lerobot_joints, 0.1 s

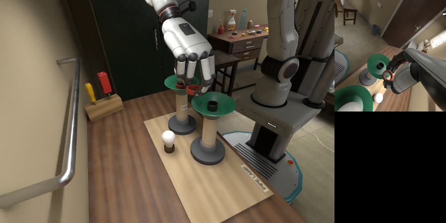R joints 15 16 80 -3 116 -145, 568 -14 300, 1 -1 -100, -1 100 -1, 38, tips 22 38 176, 34 97 178, 9 97 177, -15 61 79, -31 59 72. Torso joints 404. Base. Camera 889 346 555, -42 -69 -59, -83 56 -6
{"j1.pos": 15.4, "j2.pos": 15.9, "j3.pos": 79.7, "j4.pos": -3.4, "j5.pos": 115.9, "j6.pos": -145.4, "grip.pos": 28, "thumb_x.pos": 22.2, "thumb_y.pos": 37.6, "thumb_z.pos": 176.1, "index_x.pos": 34.0, "index_y.pos": 96.9, "index_z.pos": 177.7, "middle_x.pos": 9.0, "middle_y.pos": 96.9, "middle_z.pos": 177.3, "ring_x.pos": -14.6, "ring_y.pos": 61.0, "ring_z.pos": 79.5, "little_x.pos": -31.2, "little_y.pos": 59.4, "little_z.pos": 71.9, "t1.pos": 403.8, "forward.pos": 0.0, "left.pos": 0.0, "turn_left.pos": 0.0}

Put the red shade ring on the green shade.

{"j1.pos": 12.0, "j2.pos": 12.7, "j3.pos": 83.0, "j4.pos": -4.7, "j5.pos": 118.5, "j6.pos": -147.5, "grip.pos": 17, "thumb_x.pos": 25.3, "thumb_y.pos": 75.9, "thumb_z.pos": 162.9, "index_x.pos": 31.2, "index_y.pos": 76.8, "index_z.pos": 171.7, "middle_x.pos": 8.3, "middle_y.pos": 77.4, "middle_z.pos": 170.2, "ring_x.pos": -15.0, "ring_y.pos": 61.5, "ring_z.pos": 79.1, "little_x.pos": -30.4, "little_y.pos": 58.9, "little_z.pos": 72.3, "t1.pos": 403.8, "forward.pos": 0.0, "left.pos": 0.1, "turn_left.pos": 0.0}
